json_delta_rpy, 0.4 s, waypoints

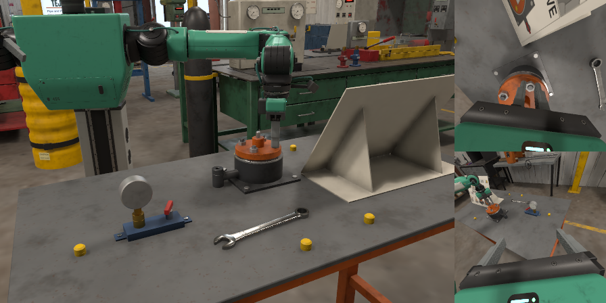R 445 -81 336, 47 70 -53, 82 -58 -4, 110. L 471 581 107, 0 0 -100, 97 -23 1, 18. Base. Camera 1394 374 426, -94 8 -35, 9 100 -2

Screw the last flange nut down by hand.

{"right": {"position": {"x": 0.1, "y": -0.1, "z": -0.1}, "rotation": {"roll": 0.1, "pitch": -0.1, "yaw": 0.0}}, "left": {"position": {"x": -0.9, "y": 0.7, "z": 0.3}, "rotation": {"roll": 0.4, "pitch": -0.2, "yaw": -53.7}, "grip": 0.12}, "base": {"forward": -0.1, "left": 0.0, "turn_left": 0.0}}
